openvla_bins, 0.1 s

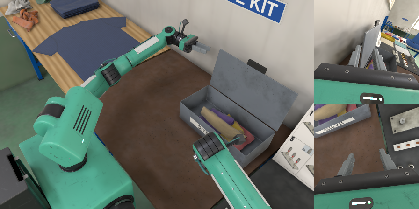R 199 197 899, 27 38 89, 54 70 -46, 62. L 234 -263 1265, 82 43 -37, -55 48 -68, 30. Base. Camera 1012, -2 -70 -71

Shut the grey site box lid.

128 128 128 128 128 128 144 130 129 127 128 128 128 69 128 128 128
